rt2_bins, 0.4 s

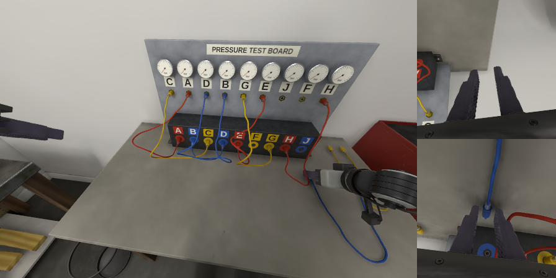R 436 -425 23, 64 -10 -76, 16 99 0, 26. L 442 369 264, 64 -1 -77, 0 100 0, 26. Base. Head -4 42. Camera 153 -6 485, 74 -5 -67, -7 -100 0

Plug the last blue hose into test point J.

0 130 128 123 128 128 128 202 128 128 128 128 128 128 203 128 128 128 128 128
